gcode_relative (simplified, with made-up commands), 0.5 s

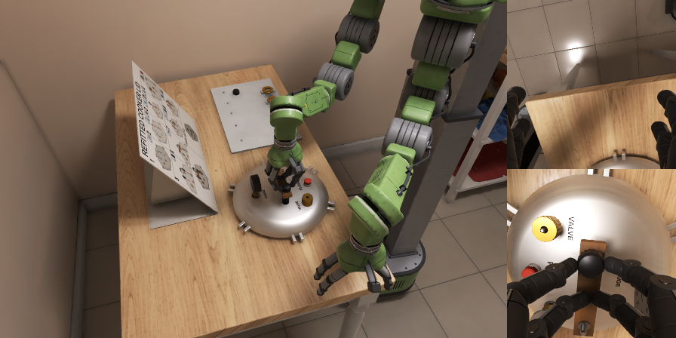R 435 193 891, 0 0 -100, 97 23 0, 24, tips 18 -20 147, 18 20 147, -18 6 143, -18 -8 143. L 356 552 938, 0 -1 -100, 100 -8 0, 126, tips 18 74 147, 18 -74 147, -18 -74 147, -18 74 147. Base. Camera 613 937 1730, -8 -69 -72, -99 15 -3

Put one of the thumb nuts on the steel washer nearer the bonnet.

T1 G91 G1 X11.3 Y10.1 Z4.3 A0.2 B0.0 C49.9 S34.6
T1 M100 (thumb) 0.0 -6.4 0.5
T1 M100 (index) 0.0 4.9 0.2
T1 M100 (middle) 0.0 14.5 3.4
T1 M100 (ring) 0.0 -12.5 3.4
